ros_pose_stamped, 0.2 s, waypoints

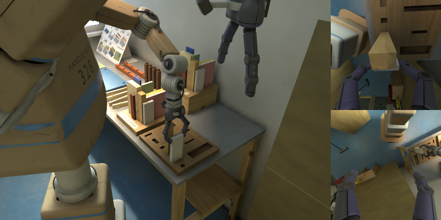R 391 -122 576, 0 0 -100, 0 100 0, 126, tips 0 -74 146, 0 74 147. L 362 231 123, 7 -13 -99, 88 47 0, 56, tips 0 37 146, 0 -35 146. Base. Camera 185 -550 779, 14 83 -55, 99 -15 1
right_pose: {position: {x: 0.3914, y: -0.1224, z: 0.5757}, orientation: {x: 0.000, y: -1.000, z: 0.001, w: 0.001}}
right_gripper: {position: 0.1261}
right_thumb: {thumb_x: 0.0000, thumb_y: -0.0744, thumb_z: 0.1461}
right_index: {index_x: 0.0000, index_y: 0.0736, index_z: 0.1467}
left_pose: {position: {x: 0.3625, y: 0.2310, z: 0.1233}, orientation: {x: 0.512, y: 0.856, z: -0.038, w: 0.064}}
left_gripper: {position: 0.0556}
left_thumb: {thumb_x: 0.0000, thumb_y: 0.0370, thumb_z: 0.1459}
left_index: {index_x: 0.0000, index_y: -0.0352, index_z: 0.1463}
base: {forward: 0.0000, left: 0.0000, turn_left: 0.000}

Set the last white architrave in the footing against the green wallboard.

right_pose: {position: {x: 0.3913, y: -0.1223, z: 0.5757}, orientation: {x: 0.000, y: -1.000, z: 0.001, w: 0.000}}
left_pose: {position: {x: 0.3626, y: 0.2311, z: 0.1236}, orientation: {x: 0.512, y: 0.856, z: -0.038, w: 0.064}}
left_gripper: {position: 0.0367}
left_thumb: {thumb_x: 0.0000, thumb_y: 0.0030, thumb_z: 0.1343}
left_index: {index_x: 0.0000, index_y: 0.0113, index_z: 0.1264}
base: {forward: 0.0000, left: 0.0003, turn_left: -0.001}
